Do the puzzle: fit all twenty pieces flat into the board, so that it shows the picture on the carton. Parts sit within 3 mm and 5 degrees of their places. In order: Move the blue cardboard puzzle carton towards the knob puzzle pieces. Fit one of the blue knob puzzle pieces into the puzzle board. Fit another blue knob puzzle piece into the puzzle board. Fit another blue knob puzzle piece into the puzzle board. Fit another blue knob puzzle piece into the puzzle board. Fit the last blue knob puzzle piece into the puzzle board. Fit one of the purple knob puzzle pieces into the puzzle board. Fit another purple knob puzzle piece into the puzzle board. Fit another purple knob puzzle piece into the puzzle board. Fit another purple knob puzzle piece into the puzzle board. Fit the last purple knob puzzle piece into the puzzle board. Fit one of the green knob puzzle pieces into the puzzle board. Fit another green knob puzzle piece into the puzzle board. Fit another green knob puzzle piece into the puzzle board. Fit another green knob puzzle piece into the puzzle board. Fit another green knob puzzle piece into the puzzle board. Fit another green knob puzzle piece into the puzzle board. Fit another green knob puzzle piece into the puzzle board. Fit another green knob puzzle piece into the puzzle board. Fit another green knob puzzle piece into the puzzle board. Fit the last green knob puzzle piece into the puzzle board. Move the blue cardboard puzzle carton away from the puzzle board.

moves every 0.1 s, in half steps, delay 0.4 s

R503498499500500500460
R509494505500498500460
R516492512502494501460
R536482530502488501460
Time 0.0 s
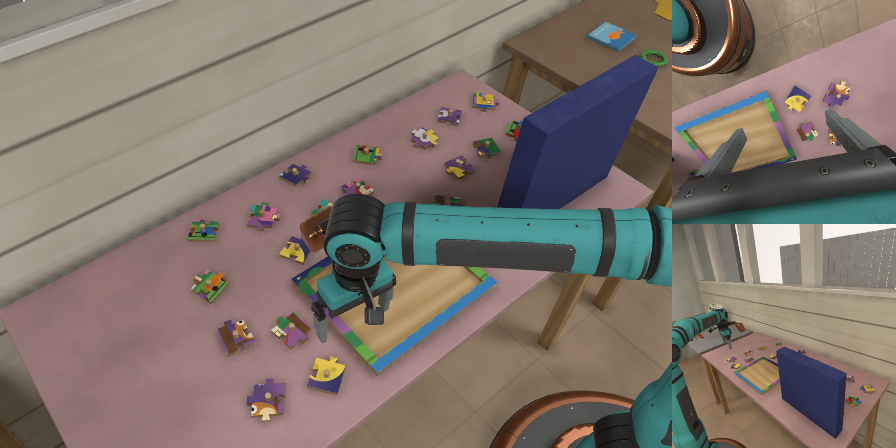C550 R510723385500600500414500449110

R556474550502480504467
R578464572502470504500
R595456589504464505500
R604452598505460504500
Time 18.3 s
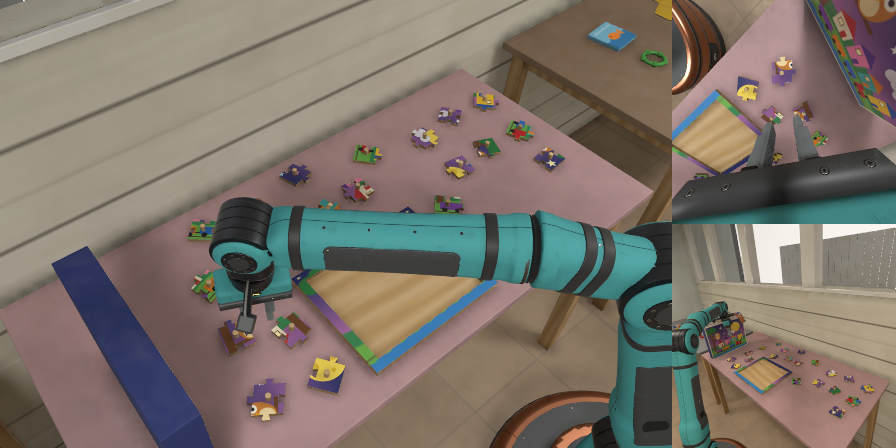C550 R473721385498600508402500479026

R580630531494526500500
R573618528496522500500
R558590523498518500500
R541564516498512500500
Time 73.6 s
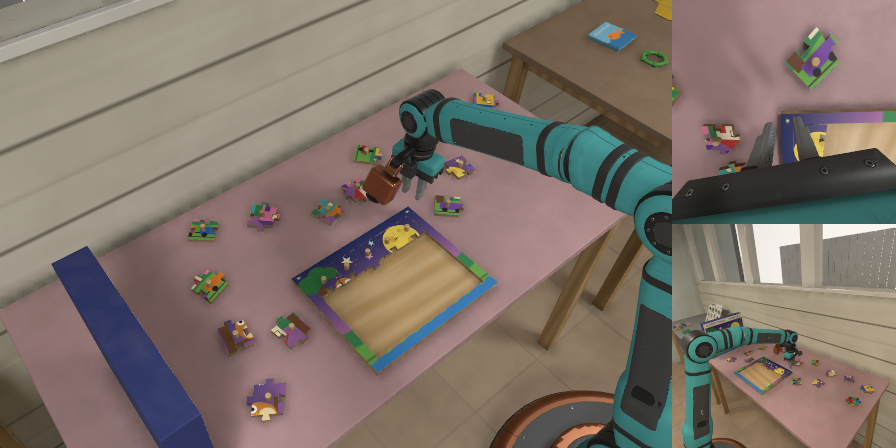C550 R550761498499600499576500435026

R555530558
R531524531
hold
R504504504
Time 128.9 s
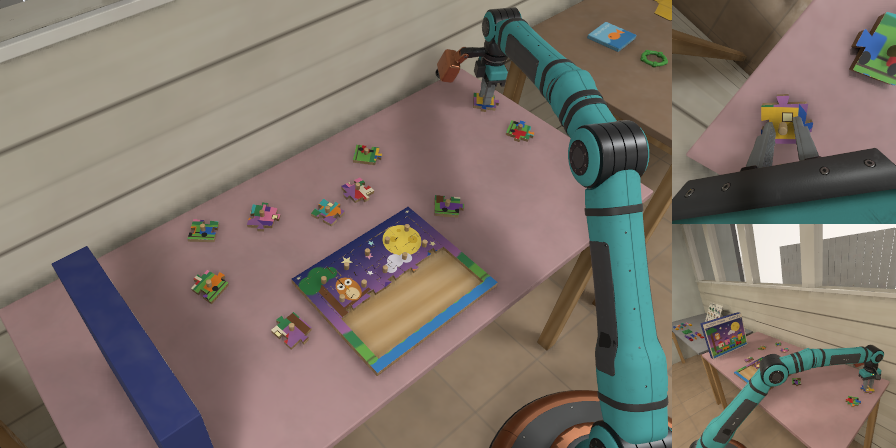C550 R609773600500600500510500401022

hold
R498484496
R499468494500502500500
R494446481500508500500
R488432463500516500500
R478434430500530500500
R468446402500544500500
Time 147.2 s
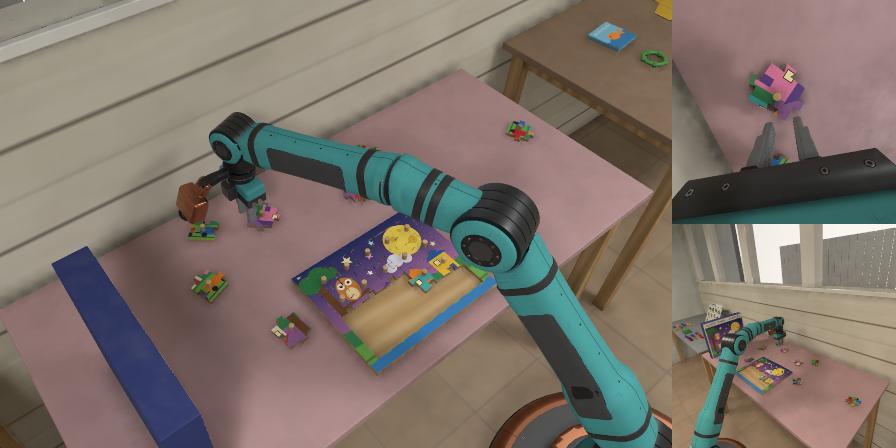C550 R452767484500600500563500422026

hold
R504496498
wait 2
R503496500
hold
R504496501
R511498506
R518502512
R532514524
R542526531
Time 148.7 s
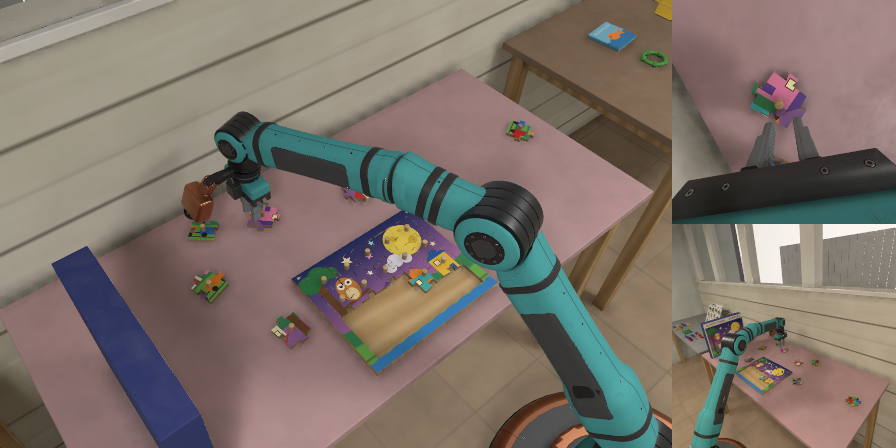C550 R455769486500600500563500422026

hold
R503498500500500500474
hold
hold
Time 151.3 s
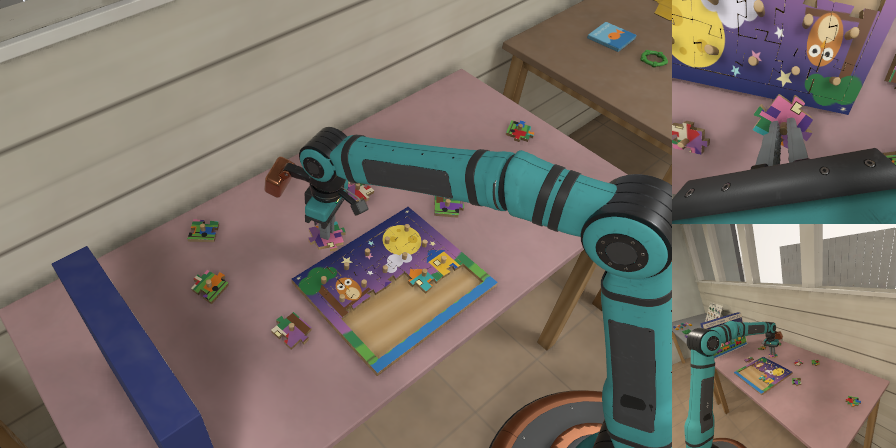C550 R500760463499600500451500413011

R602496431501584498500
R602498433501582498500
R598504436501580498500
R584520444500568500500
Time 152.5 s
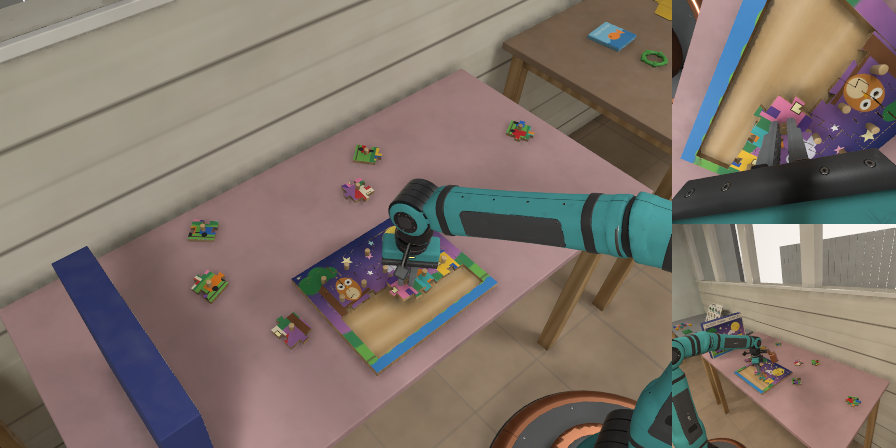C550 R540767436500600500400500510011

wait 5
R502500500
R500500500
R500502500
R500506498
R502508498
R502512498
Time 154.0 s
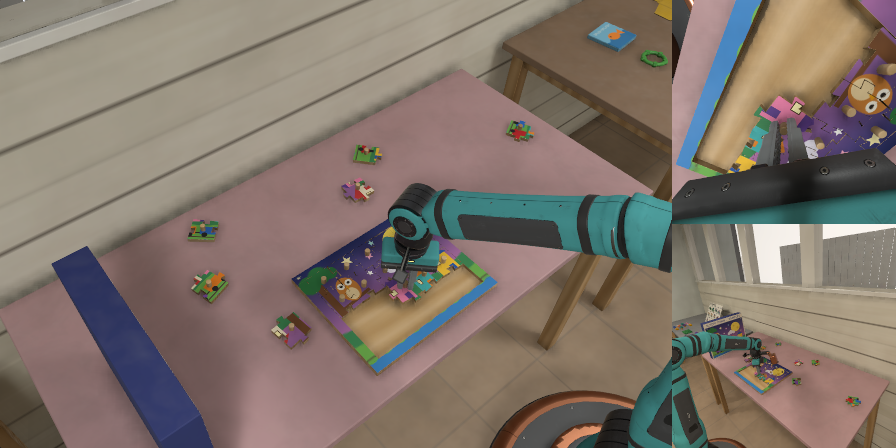C550 R540770436500600500401500510011

R502498500
hold
hold
hold
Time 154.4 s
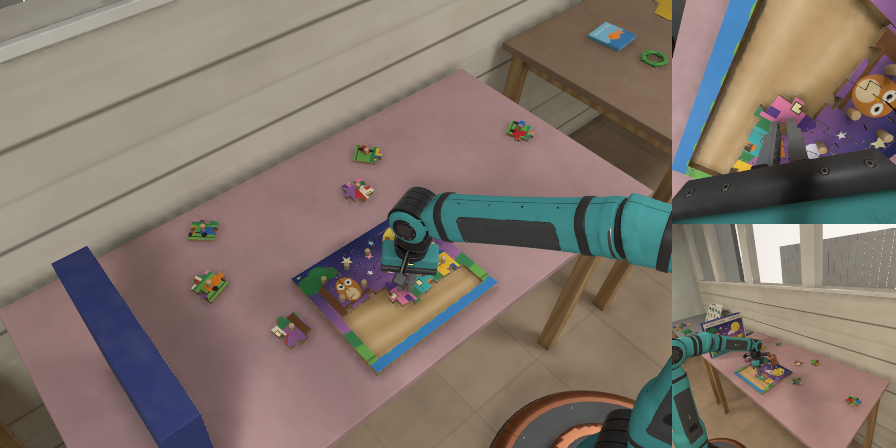C550 R540772436500600500401500510011

hold
hold
R502498500500500500515
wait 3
R502496498
R502486500
R500472502500498500500
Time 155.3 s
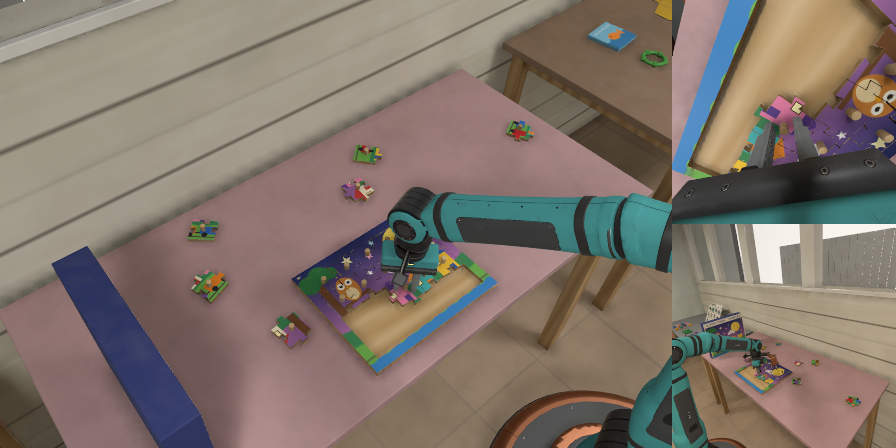C550 R540772436500600500401500510026

R497454512500494500500
R491442527500488500500
R481446556500476500500
R468460585500464500500
R458478610500454500500
R452488627500446500500
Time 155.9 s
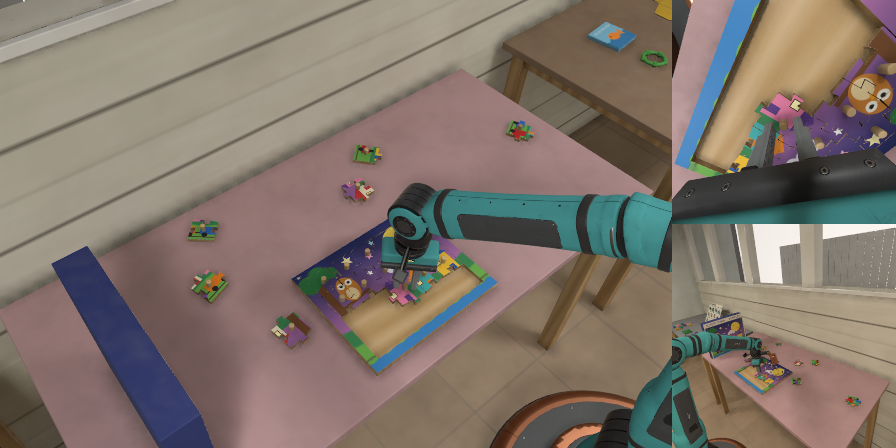C550 R540769437500600500400500509026

R449494634500442500500
R447496639500442500500
R448498640502442500500
R447498640501442503500
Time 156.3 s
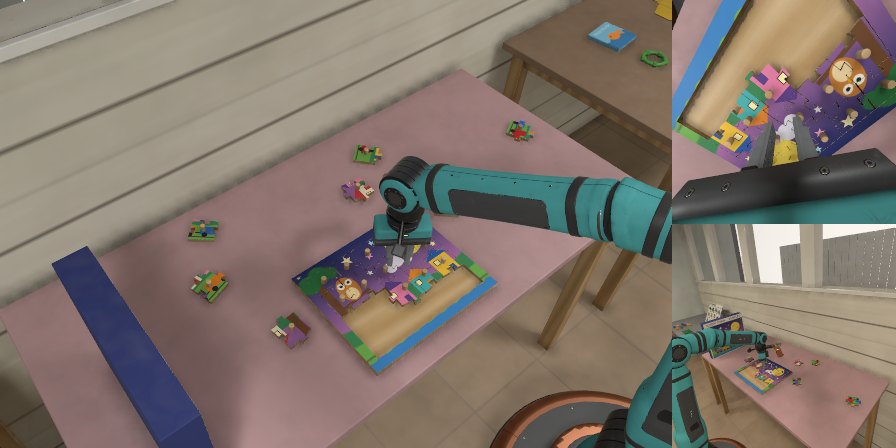C550 R535762449500600500400500492026

R449498639501440503500
R447498639502440501500
R448500640502440501500
R447502640502442501500
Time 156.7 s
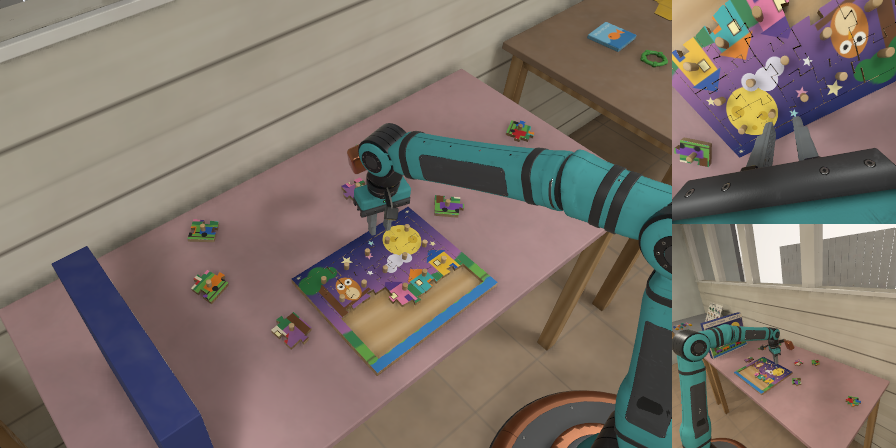C550 R526761471501600500408500460026

R452512629500446500500
R459522611500454500500
R470528580500466500500
R483528551501478502500
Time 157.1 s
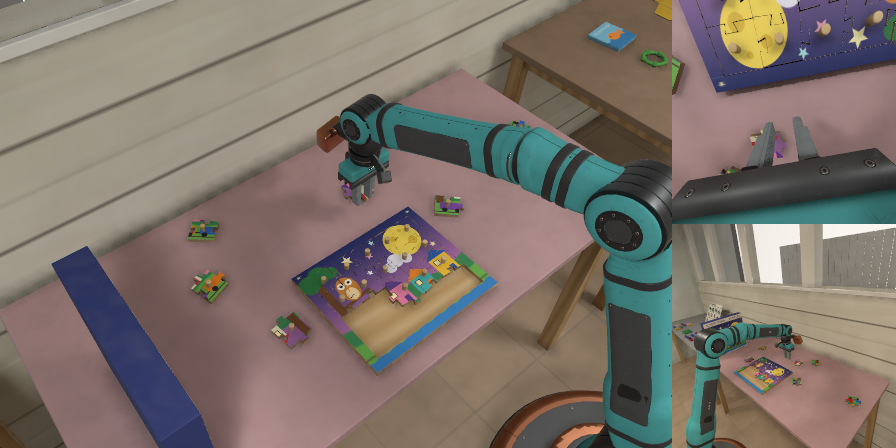C550 R517761494500600500428500431026

R493518523
R498508508
hold
hold
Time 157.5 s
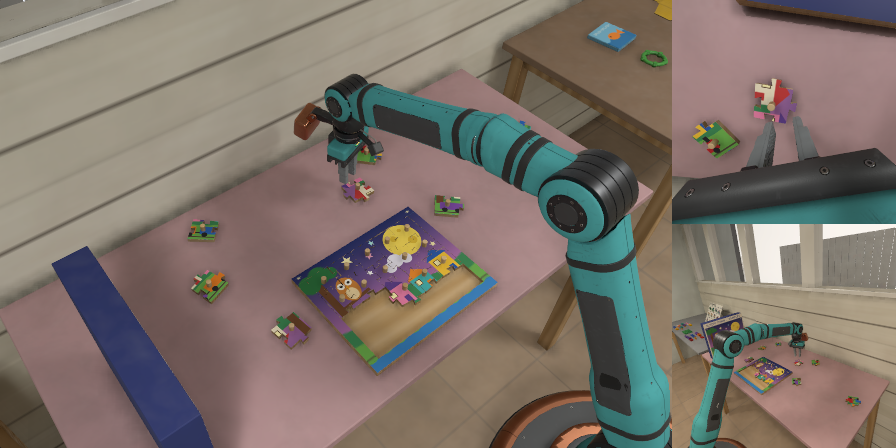C550 R510764514501600499449500414026

hold
R511500494
R521504489
R536516483
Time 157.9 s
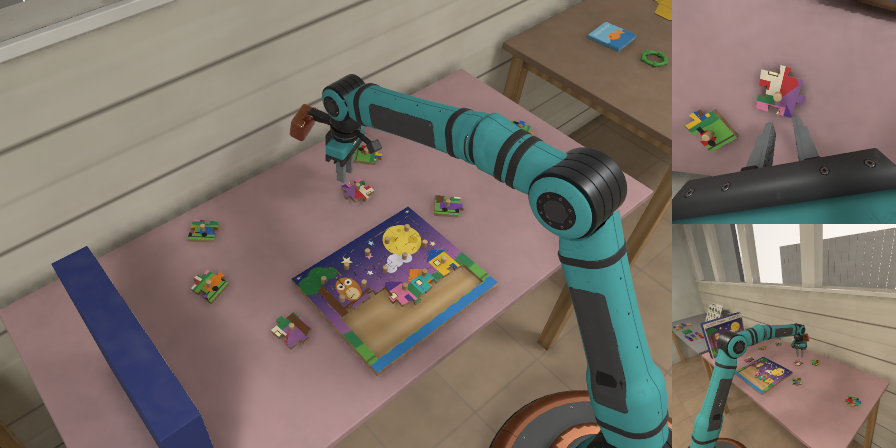C550 R508767517500600500454500411026

R547526478
R543530479
R532526483
R518516491
R509508495
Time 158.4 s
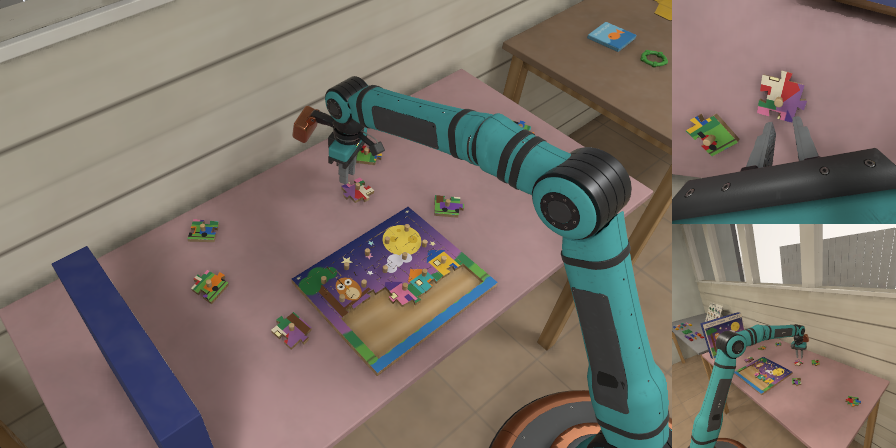C550 R511768515500600500454500411026

hold
R504496498500500500474
R502496499
hold
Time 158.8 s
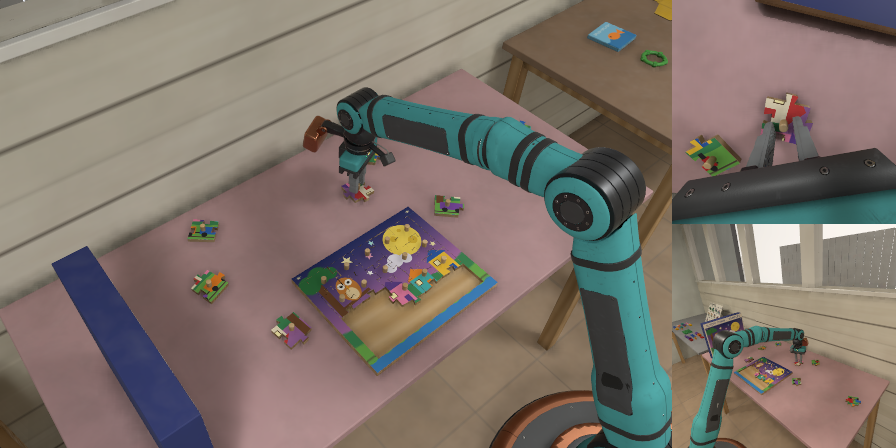C550 R516773513500600500454500411026

hold
hold
hold
R502484499
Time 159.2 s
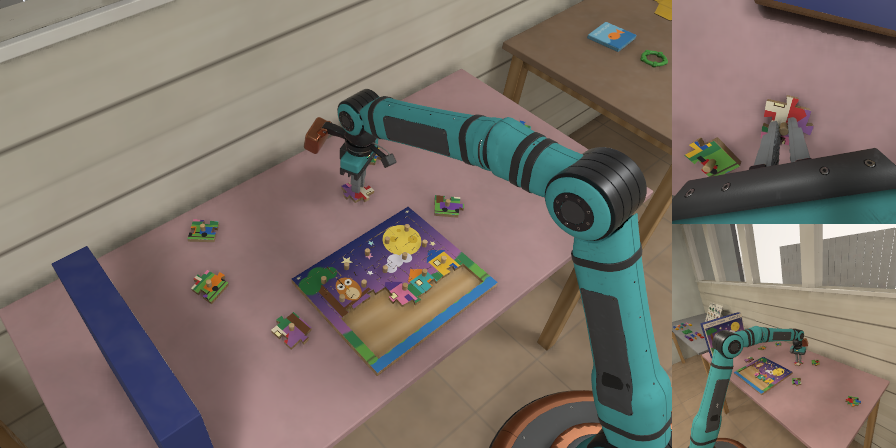C550 R517773512500600500454500411011

R503468496500502500500
R504444486500506500500
R505430470500514500500
R510434442500528500500
R514450414500542500500
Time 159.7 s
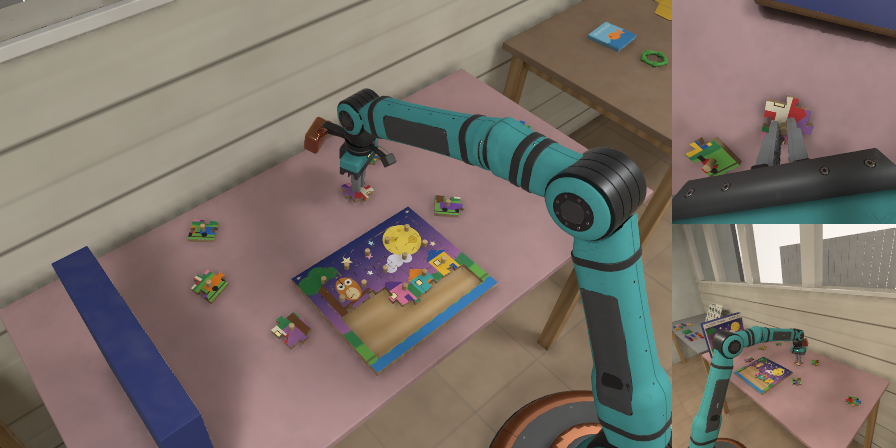C550 R517773512500600500454500411011

R518470388500556500500
R518482370500564500500
R519490361500570500500
R520494360500570500500
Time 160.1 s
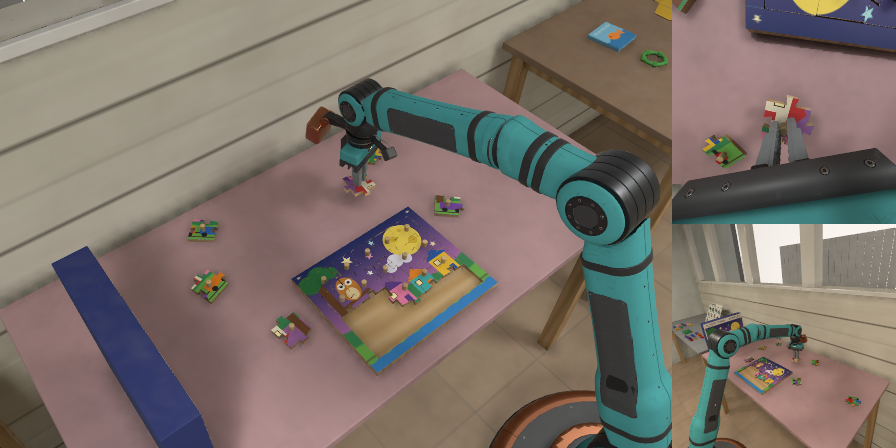C550 R517763507500600500445500416011

R521496358500570500500
R521496359498570499500
R520496360497570501500
R520496360497572501500
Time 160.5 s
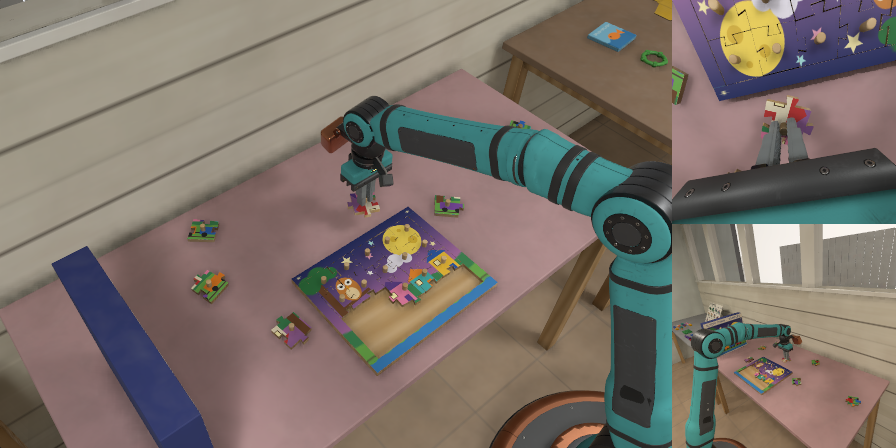C550 R520760486500600500419500442011

R520496360500570500500
R521496362500570500500
R520498365500568500500
R519504371498564500500
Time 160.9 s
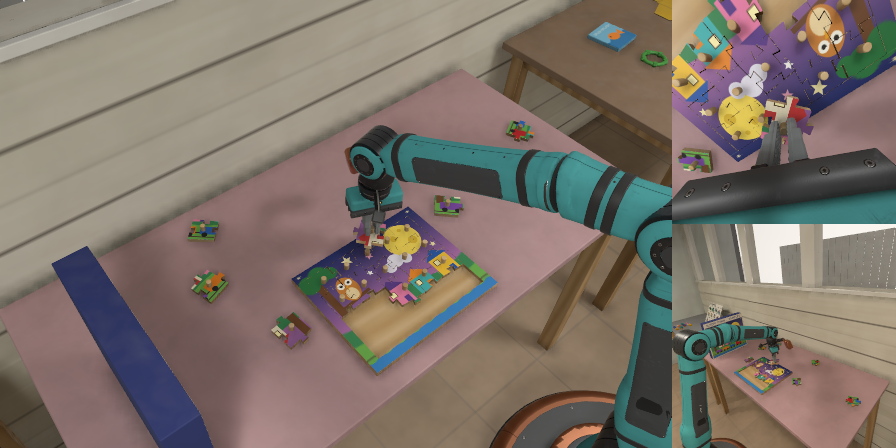C550 R523760463500600500402500478011

R515520393498554500500
R514536419498542500500
R509544451498526501500
R505542474
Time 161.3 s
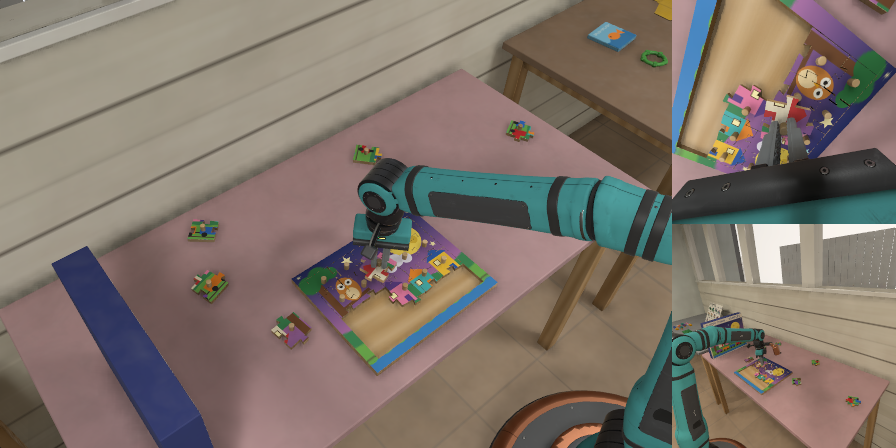C550 R526760441500600501402500518011

R502526490
R503514497500502500500
hold
hold
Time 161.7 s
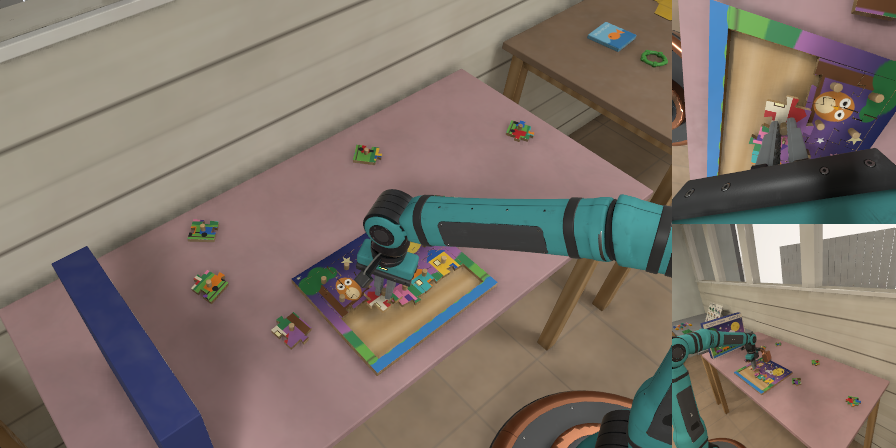C550 R528766428500600500408500540011

R502496499
hold
hold
hold
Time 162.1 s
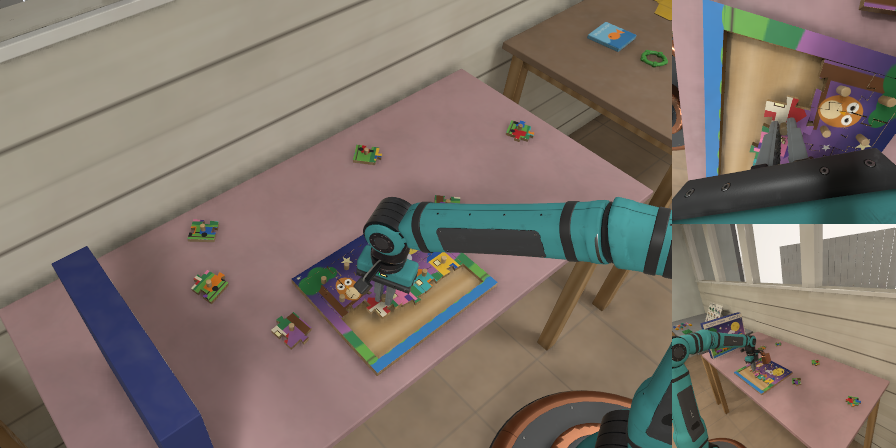C550 R528769427500600500409500542011

hold
R502500499
R502502499
R502508499
R502510499
R502512499
R503512501
R503512501
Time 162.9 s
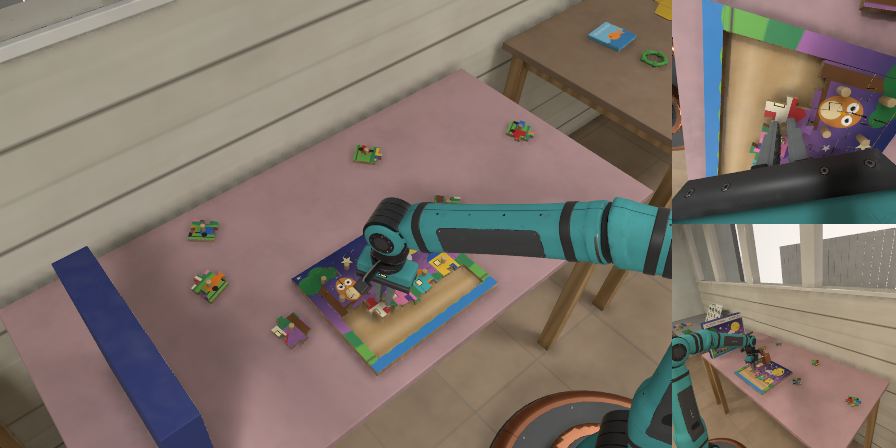C550 R528769427500600500409500541011

hold
hold
R502498499
hold
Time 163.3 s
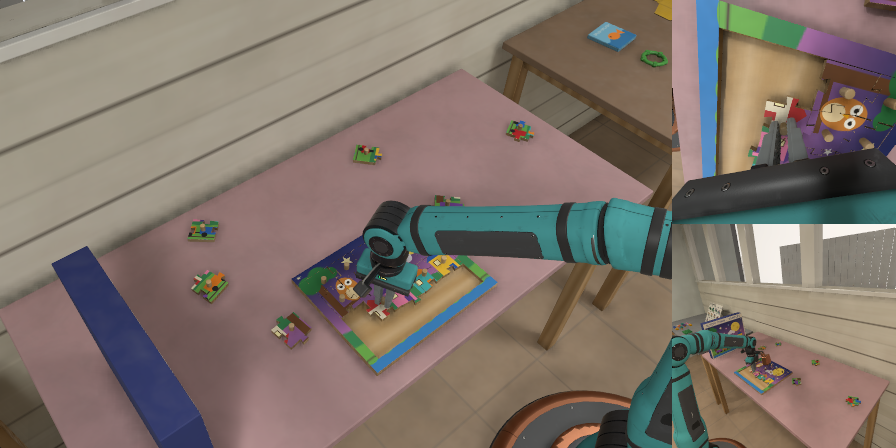C550 R528771427500600500409500541011

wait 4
R502498499500500500515
hold
hold
hold
R502494499
R502482499
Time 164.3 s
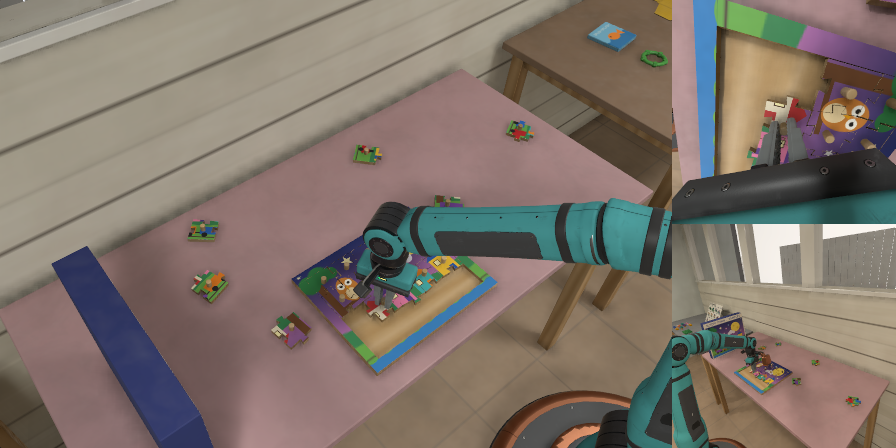C550 R528772427500600500409500541015

R499468498
R492448497
R479438497
R453444493
R425462490
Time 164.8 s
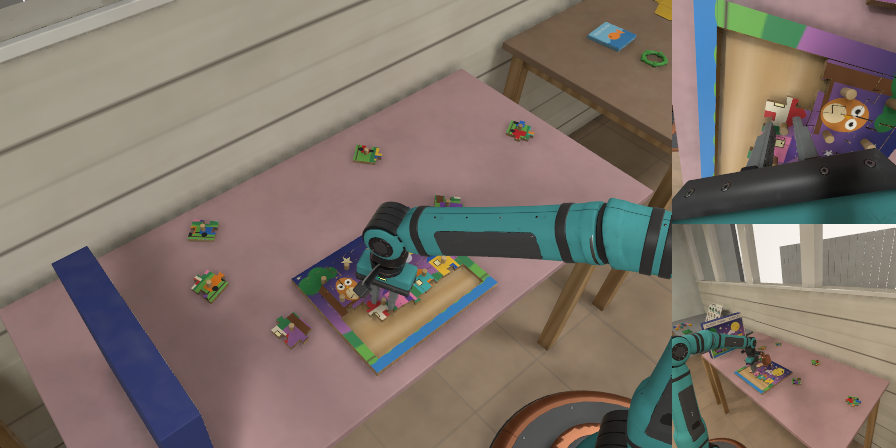C550 R528772427500600500409500541026

R391482484
R366492482
R353496477
R354500479
